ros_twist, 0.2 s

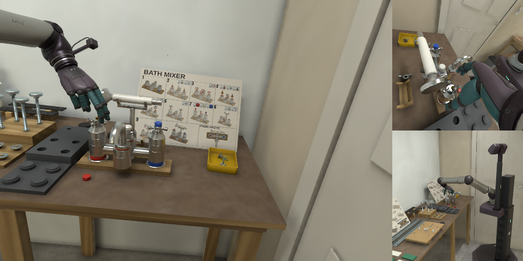R 583 162 171, 22 -15 -97, -45 -89 4, 88, tips 15 -6 124, 24 97 125, 6 97 125, -10 40 66, -21 39 59. Base. Camera 35 -284 407, 90 23 -36, 29 -95 12

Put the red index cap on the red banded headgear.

twist: {linear: {x: -0.160, y: -0.047, z: -0.045}, angular: {x: 0.04, y: 0.04, z: 0.36}}
gripper: {position: 0.066}
thumb: {thumb_x: 0.001, thumb_y: 0.038, thumb_z: 0.001}
index: {index_x: 0.001, index_y: -0.023, index_z: 0.001}
middle: {middle_x: 0.000, middle_y: -0.040, middle_z: 0.001}
ring: {ring_x: 0.000, ring_y: 0.000, ring_z: 0.000}
little: {little_x: 0.000, little_y: 0.000, little_z: 0.000}
cmd_vel: {linear: {x: 0.000, y: 0.000}, angular: {z: 0.00}}
